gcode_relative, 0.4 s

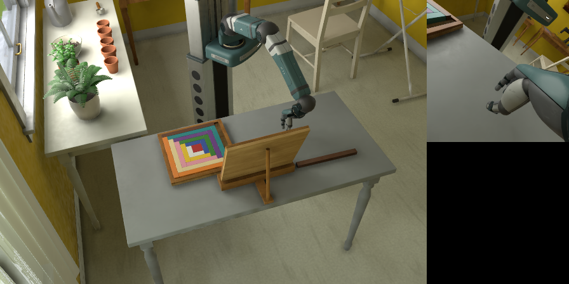R 539 -247 825, 2 -20 -98, -78 61 -14, 20, tips 15 23 124, 15 71 125, 6 43 74. Base. Camera 1193 -1523 2216, -46 53 -72, 79 61 -5

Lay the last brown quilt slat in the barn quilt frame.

G91 G1 X0.0 Y0.0 Z0.0 A0.0 B0.0 C0.0 S19.7
M100 (base) 115.4 0.1 0.1
